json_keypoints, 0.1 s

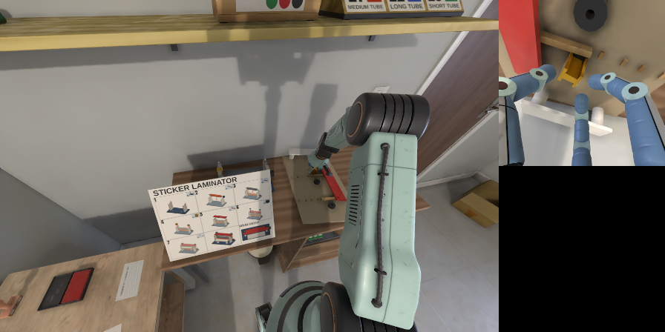R 547 -302 65, 32 -15 -94, 43 90 0, 35, tips 0 -42 147, 15 9 147, -15 9 147. Base. Camera 47 189 715, 67 -19 -72, -27 -96 0
{"arm": {"points": [508.6, -283.6, 177.7, 535.2, -326.9, 65.5, 558.6, -277.2, 65.4], "thumb": [0.0, -41.6, 146.7], "index": [14.9, 8.9, 146.8], "middle": [-15.2, 8.6, 146.6]}, "base": [0.0, 0.0, 0.000]}

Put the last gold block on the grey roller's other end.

{"arm": {"points": [514.8, -286.1, 161.5, 542.0, -328.4, 49.2, 565.0, -278.7, 49.4], "index": [14.8, 8.9, 146.9], "middle": [-15.1, 8.6, 146.7]}, "base": [-0.1, -0.1, 0.000]}
